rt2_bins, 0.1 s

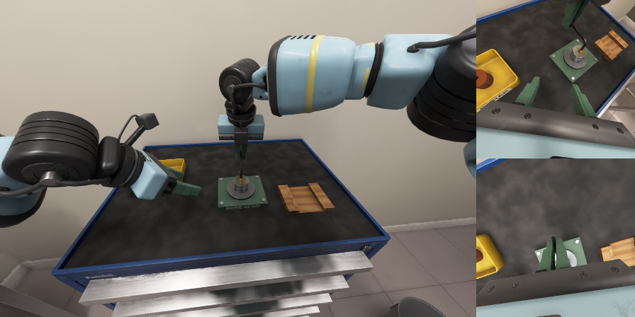R 595 -58 86, 18 -3 -98, -12 -99 1, 5. L 484 83 92, 43 -52 -74, -77 -64 0, 60. Base. Head -6 35. Camera 208 -9 349, 81 -9 -58, -11 -99 0

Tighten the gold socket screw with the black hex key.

0 127 124 128 129 127 114 255 128 128 128 128 128 128 115 128 128 128 128 128
